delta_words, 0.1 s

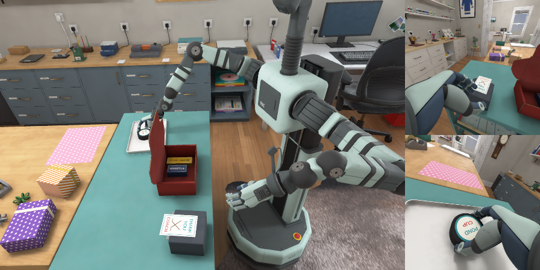R -331 764 1036, -21 90 -38, -86 1 50, 67, tips 13 2 105, 20 82 106, 5 82 105, -8 34 53. L 75 578 475, -50 67 55, 74 0 67, 32, tips 12 -17 105, 18 -61 105, 3 -62 105, -10 -62 102. Base. Camera 788, -2 60 80, 100 4 0

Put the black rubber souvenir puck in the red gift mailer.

R left 1 up 7 tipaway 0 close 15t501518500i500492501m500492500r500500499 L right 0 tipaway 0t500500500i500500501m500500500r500500500 B500500500
